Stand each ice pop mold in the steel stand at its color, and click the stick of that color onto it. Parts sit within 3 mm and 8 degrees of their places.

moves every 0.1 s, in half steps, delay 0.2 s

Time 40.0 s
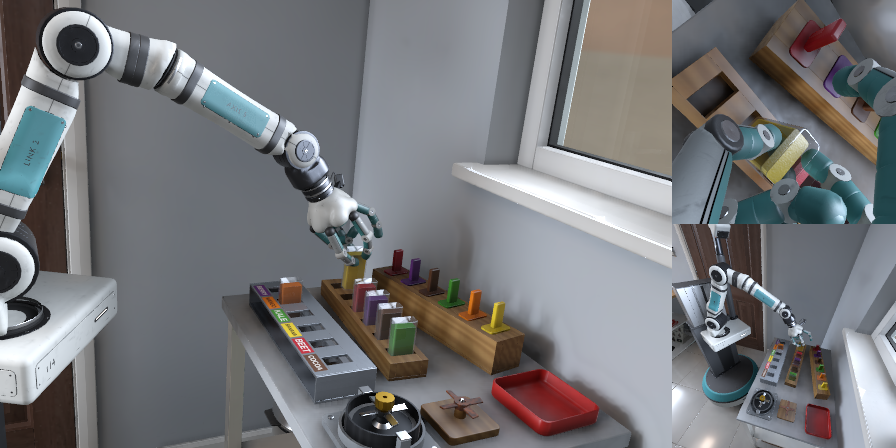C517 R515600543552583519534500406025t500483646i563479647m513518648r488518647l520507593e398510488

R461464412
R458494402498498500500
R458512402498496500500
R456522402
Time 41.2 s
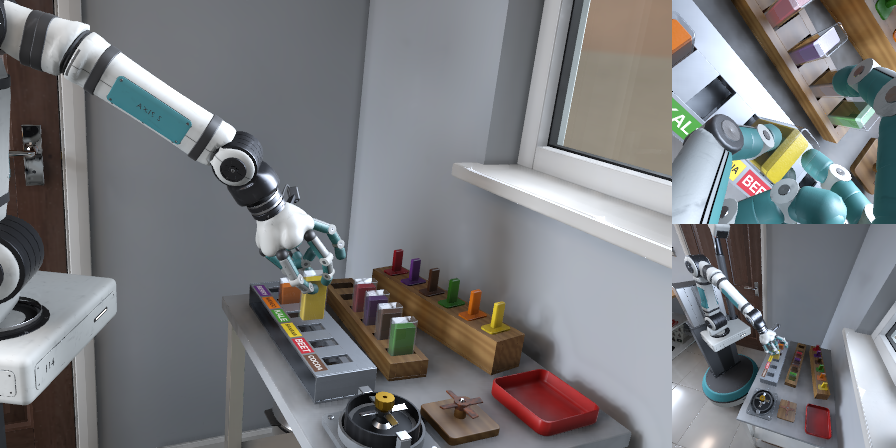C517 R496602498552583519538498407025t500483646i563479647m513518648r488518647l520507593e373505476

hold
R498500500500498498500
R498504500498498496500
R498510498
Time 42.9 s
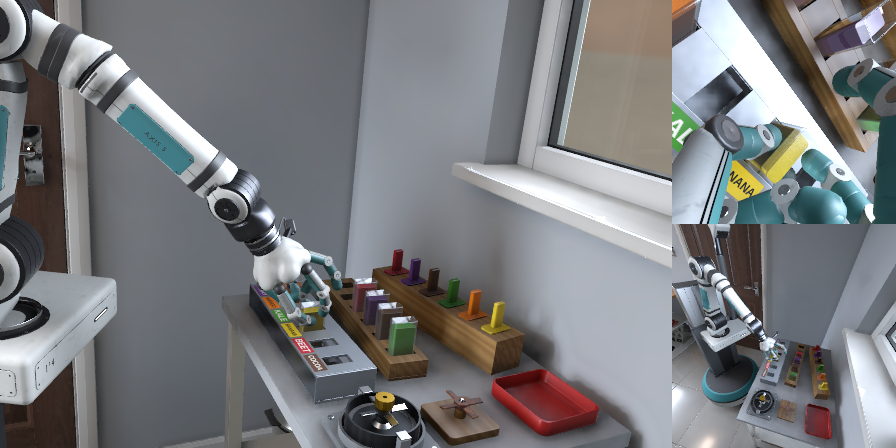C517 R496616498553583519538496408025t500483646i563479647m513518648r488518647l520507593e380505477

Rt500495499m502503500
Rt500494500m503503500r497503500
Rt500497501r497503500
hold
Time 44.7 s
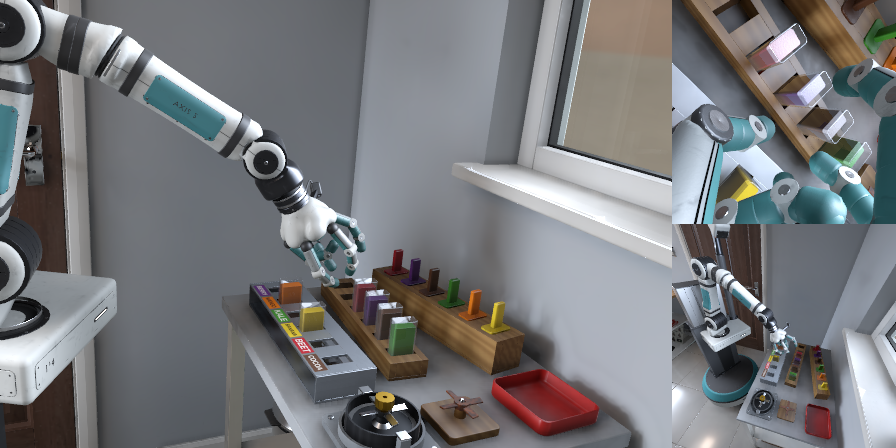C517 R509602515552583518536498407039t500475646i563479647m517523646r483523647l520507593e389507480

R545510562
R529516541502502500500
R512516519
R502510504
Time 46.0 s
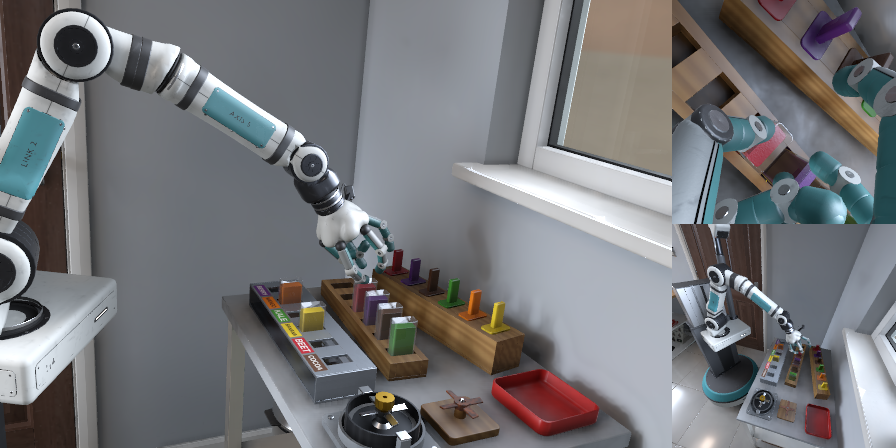C517 R521608531552583518533500406039t500475646i563479647m517523646r483523647l520507593e403511487

R498526500
R498514498
hold
hold
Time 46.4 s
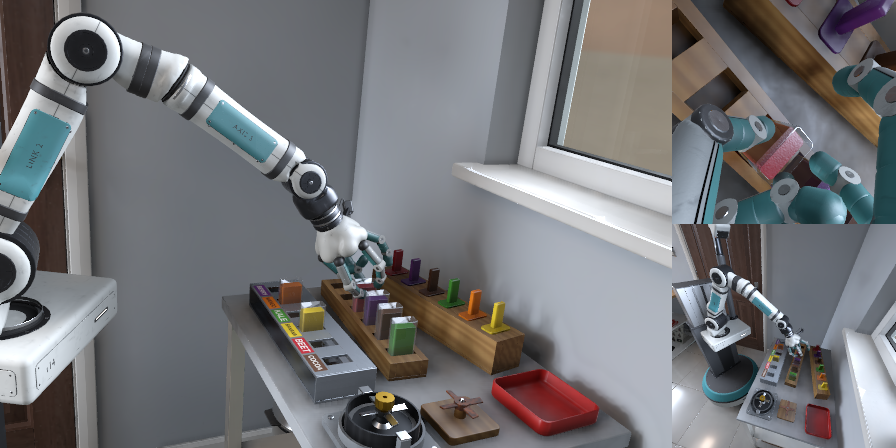C517 R521616531552583518533500406039t500475646i563479647m517523646r483523647l520507593e406513488

hold
Rt500505501m498497501r502497501
hold
Rt500506501
Rt500505500m497496500r504495499
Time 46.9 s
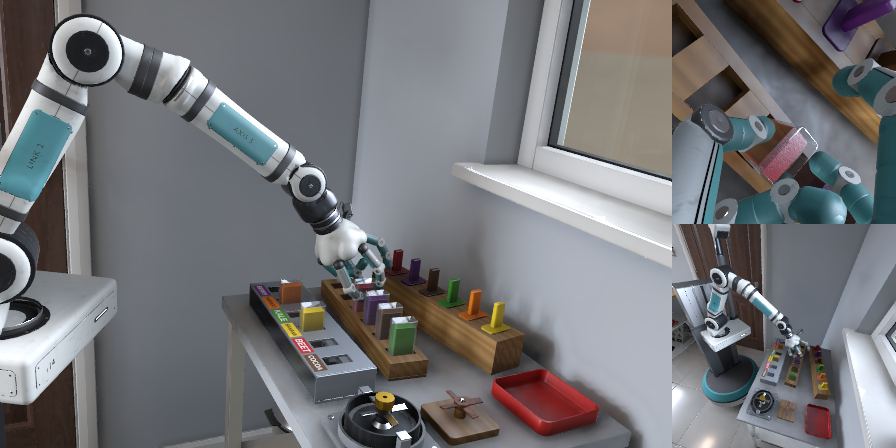C517 R521616531552583518533500406036t500477647i563479647m516522647r484522648l520507593e406513488

Rt500504499m497496499
Rt500503499
Rt500505498m496494498r503495498
Rt500507497r505493497
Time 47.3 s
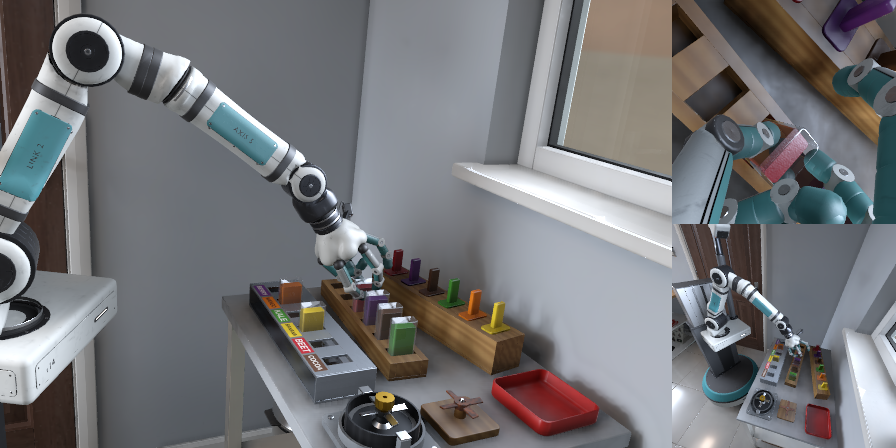C517 R521616531552583518533500406026t500482648i563479647m513518648r487518648l520507593e406513488

Rt500508496m496494498r505492496
Rt500510494m495493497r505492496
Rt500511493m495492496
Rt500512493
R498496498
R498484498
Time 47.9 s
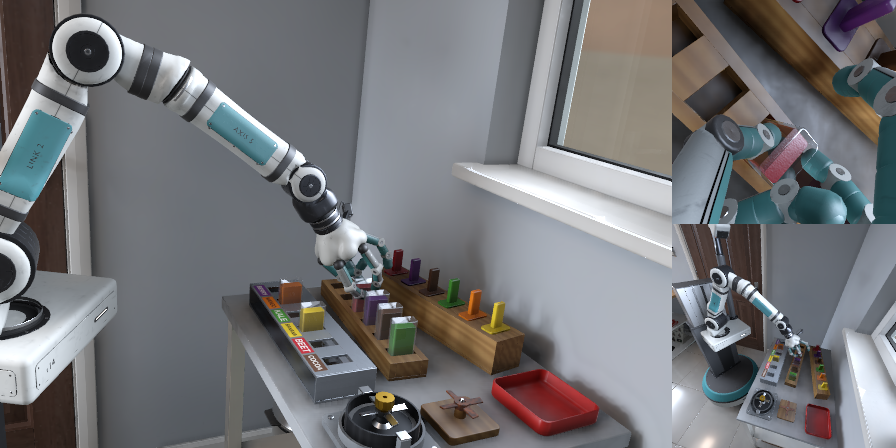C517 R521616531552583518533500406025t500483647i563479647m513518648r487518647l520507593e406513488

R498468498
R498444498
R496422496
R491406483
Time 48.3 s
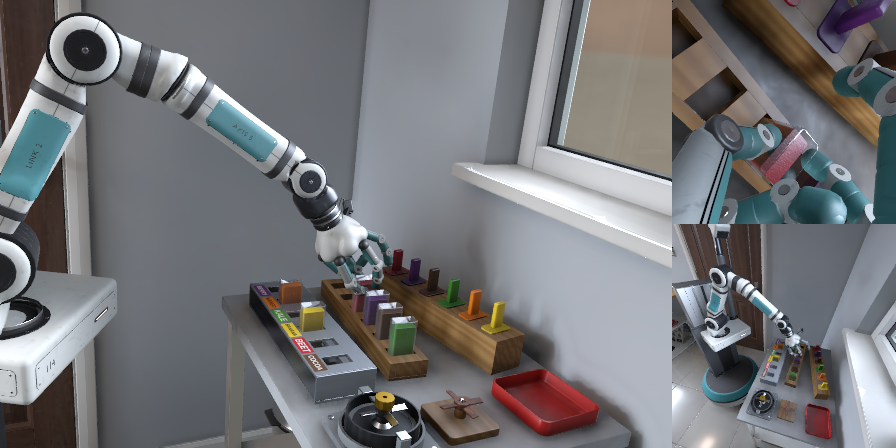C517 R521612531552583518533500406025t500483646i563479647m513518648r488518647l520507593e403511487

R487404469500498500500
R478416448
R470436429498498500500
R463460415
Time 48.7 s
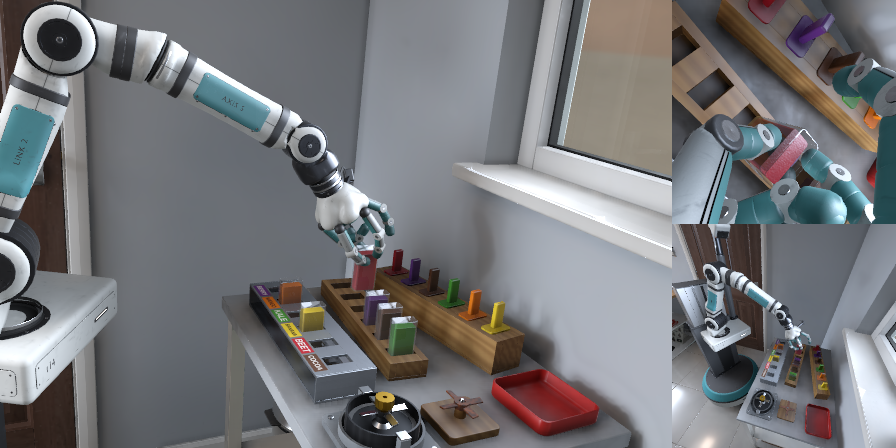C517 R519593526552583519534500406025t500483646i563479647m513518648r488518647l520507593e393508483

R461478409498498498500
R460494404498498498500
R460506404498498500500
R462520407498498500500
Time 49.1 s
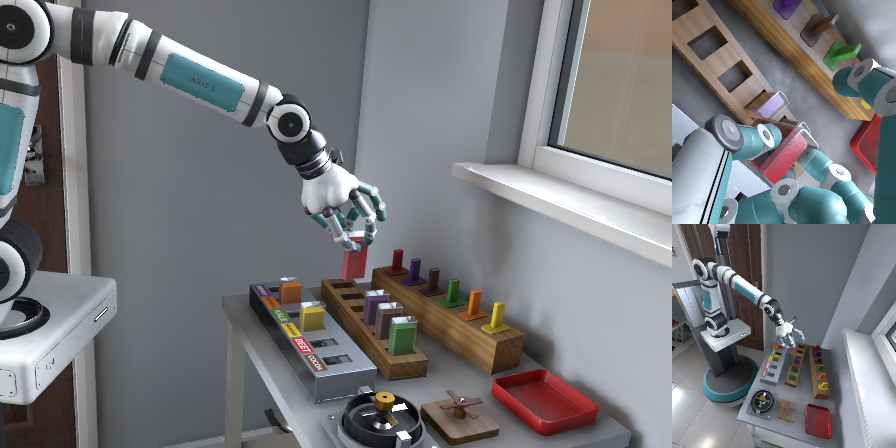C517 R512586508553583519535498407025t500483646i563479647m513518648r488518647l520507593e381506477

R463534413498498500500
R470550429498498500500
R478560450
R488554473
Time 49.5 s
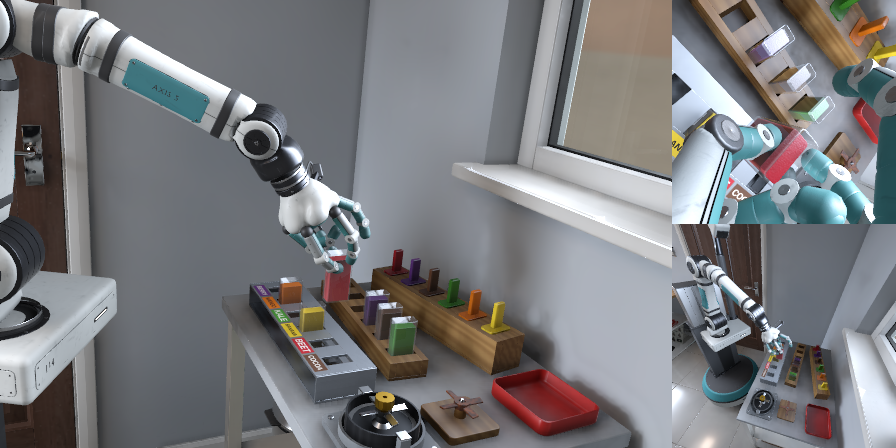C517 R504592490553583519537497407025t500483646i563479647m513518648r488518647l520507593e375505476

R495536490
R498516498
hold
R498500500
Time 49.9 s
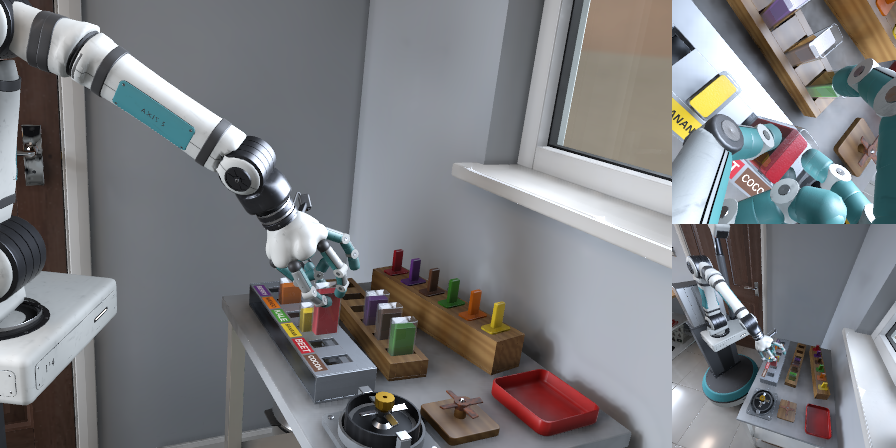C517 R502602485553583519537497407025t500483646i563479647m513518648r488518647l520507593e377505475

hold
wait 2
R498498498498500498500
R498502498
R498508498
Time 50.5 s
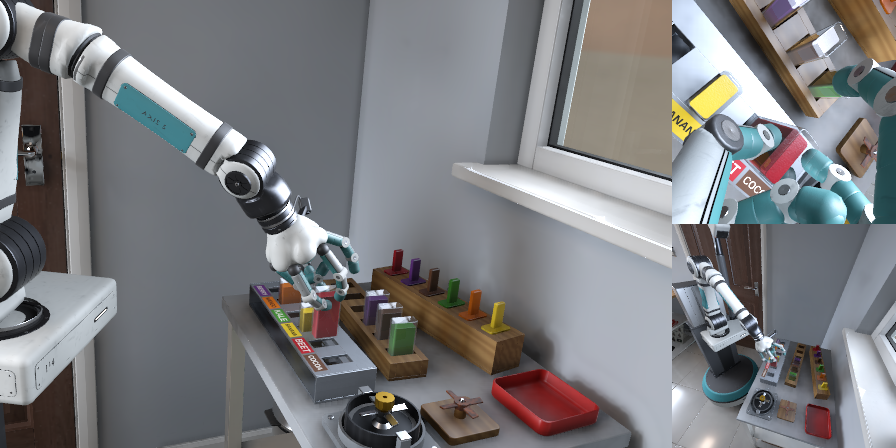C517 R502602485553583518537497407025t500483646i563479647m513518648r488518647l520507593e377505475

R498514498500500498500
R498518498
R498522498
R498534498
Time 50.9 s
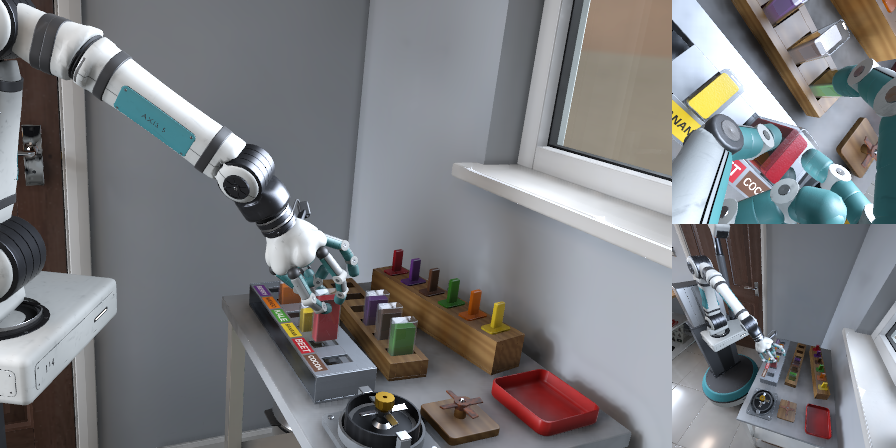C517 R502605485554582518537495407025t500483646i563479647m513518648r488518647l520507593e378505475

R498542498
R498540498
R498530498
R496518498
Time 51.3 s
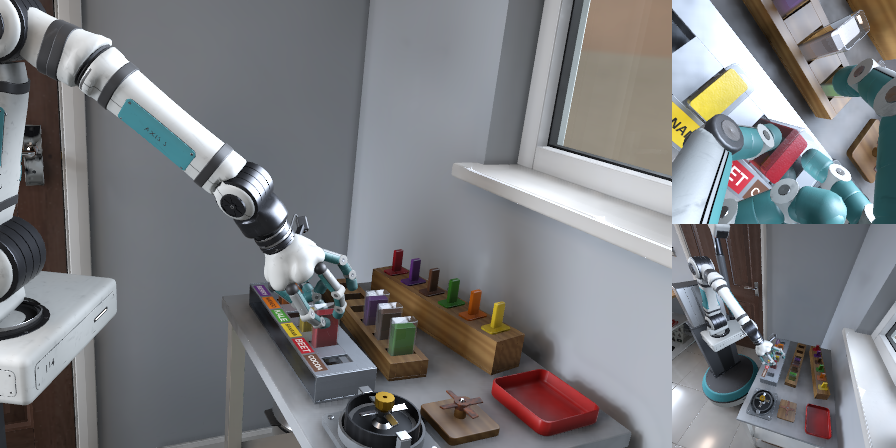C517 R502613485554582518537495407025t500483646i563479647m513518648r488518647l520507593e383506475

hold
hold
hold
Rt500495499m502503500r498503500
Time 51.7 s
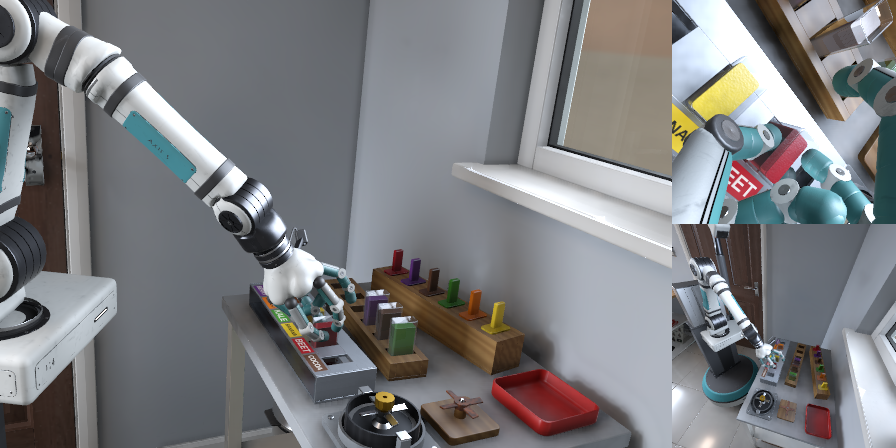C517 R502616485554582518537495407025t500483646i563479647m513518648r488518647l520507593e384506475

hold
Rt500495499r498503500
Rt500493500m503504500r497504500
Rt500497501m502502500r498502500
hold
